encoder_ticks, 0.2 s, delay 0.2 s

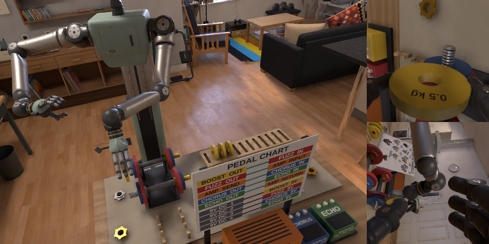R joints 36 86 -75 103 17 65 66, 441 -276 370, 18 98 4, -1 -4 100, 45, tips 0 -32 145, 23 31 146, 0 31 146, -23 31 147. L joints 39 -3 -43 70 44 -80 16, 726 62 217, 55 19 -81, -77 -27 -58, 78, tips 0 51 145, 23 -78 145, 0 -45 146, -23 -78 145. Torso joints 922. Base. Camera 1453 372 980, -81 -5 -59, -1 100 -8
2454,3023,1192,3224,2244,2783,2796,45,0,-32,145,23,31,146,0,31,146,-23,31,147,2492,2013,1557,2839,2548,1139,2231,78,0,51,145,23,-78,145,0,-45,146,-23,-78,145,922,0,0,2048

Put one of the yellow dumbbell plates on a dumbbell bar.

2455,3024,1191,3227,2242,2781,2794,46,0,-32,145,23,31,146,0,31,146,-23,31,147,2514,1909,1654,2588,2429,1350,2309,63,0,20,141,23,-77,145,0,-3,135,-23,-78,146,922,0,0,2048
